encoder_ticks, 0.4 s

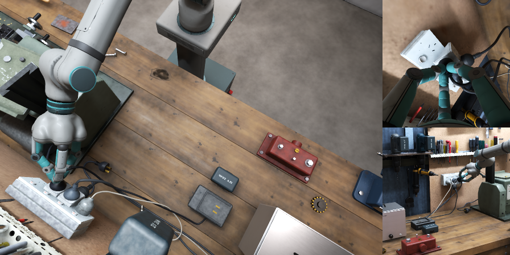R joints 85 7 31 67 29 21 -138, 74 -804 278, 24 -81 -54, 89 41 -21, 5, tips 0 -11 179, 13 4 180, -12 1 178. Camera 394 -645 867, -14 23 -96, 85 53 0
3019,2127,2401,2809,2373,2286,476,5,0,-11,179,13,4,180,-12,1,178

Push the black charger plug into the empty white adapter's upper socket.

3018,2122,2402,2811,2378,2287,473,20,0,-22,178,20,9,179,-22,6,179
